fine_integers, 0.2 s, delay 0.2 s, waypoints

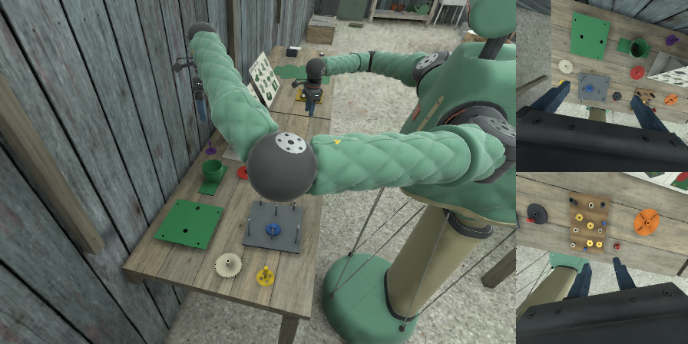R 524 -339 293, 0 0 -100, 44 -90 0, 40. L 824 141 511, 0 0 -100, 0 -100 0, 110. Base. Camera 484 891 944, 17 -73 -66, -97 -24 2
52380,-33903,29300,-30601,-7074,-27,3957,82371,14130,51099,-31395,-1,35,11000,0,0,0

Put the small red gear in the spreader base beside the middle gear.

51778,-35584,25022,-30614,-7064,-27,3957,82335,14107,51114,-31401,7,0,11000,1,8,-7
